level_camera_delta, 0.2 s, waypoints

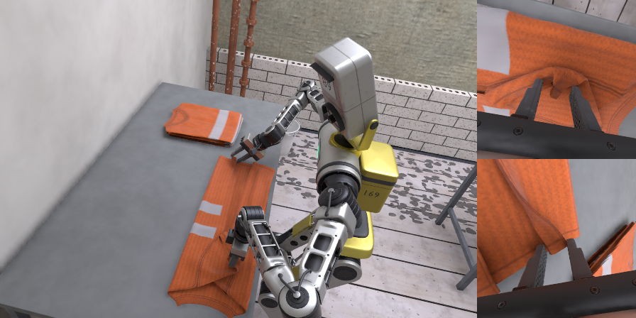R 87 940 1157, -66 74 13, -73 -67 15, 30. L 80 936 643, -15 99 3, -20 0 -98, 40. Base. Camera 1778, 6 63 77, 99 -10 0

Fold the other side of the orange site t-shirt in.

R510488498500500498510 L500491500499500497510 B500500500
